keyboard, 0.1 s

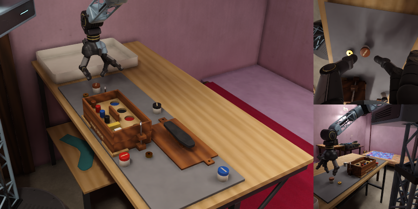R -285 782 1611, -1 100 0, 82 0 57, 48, tips 0 -36 176, 30 122 159, 0 35 178, -30 124 157. Camera 891, 1 51 86, 100 -2 0

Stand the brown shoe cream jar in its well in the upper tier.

> f5
